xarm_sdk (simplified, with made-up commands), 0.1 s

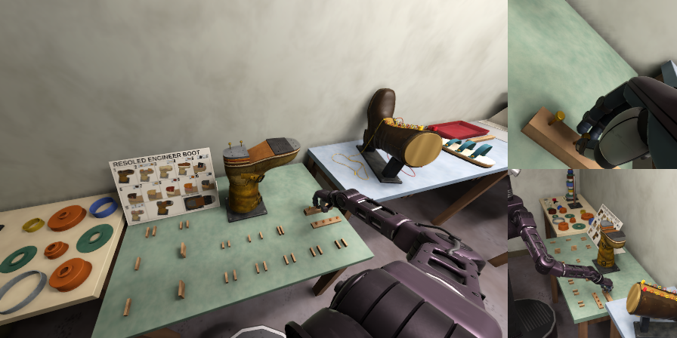R 395 -534 50, 7 -2 -100, 97 -25 7, 3, tips 13 31 104, 20 46 105, 5 47 105, -8 34 51, -17 33 46. Base. Camera 123 -46 682, 66 -38 -65, -50 -87 0
arm.set_servo_cartesian([395.0, -534.3, 50.4, 175.8, -0.1, 75.4])
arm.set_gripper_position(29)
arm.move_thumb(12.7, 31.0, 103.6)
arm.move_index(20.0, 45.9, 104.9)
arm.move_middle(5.2, 46.8, 105.2)
arm.move_ring(-7.8, 33.8, 50.7)
arm.move_little(-17.3, 33.4, 45.9)
base.move(0.0, 0.0, 0.0)

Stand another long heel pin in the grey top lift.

arm.set_servo_cartesian([394.8, -534.2, 62.7, 175.8, -0.1, 75.4])
arm.set_gripper_position(0)
arm.move_thumb(12.7, 35.5, 102.1)
arm.move_index(19.5, 43.3, 104.0)
arm.move_middle(5.1, 44.0, 104.1)
arm.move_ring(-8.8, 34.7, 49.3)
arm.move_little(-16.9, 33.6, 45.7)
